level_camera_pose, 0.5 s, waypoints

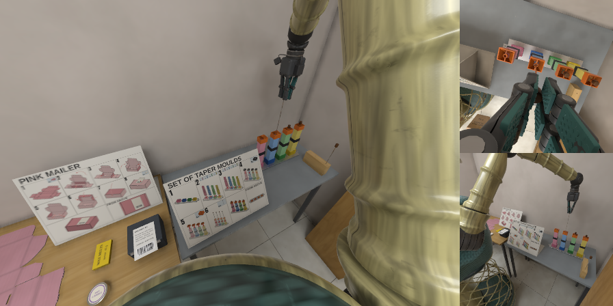R 253 271 702, 0 100 1, 89 -1 46, 9. Base. Camera 721, 0 67 74, 100 0 0
R563568425500600501589499546009 B500500500

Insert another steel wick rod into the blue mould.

R563597426500600501589499546006
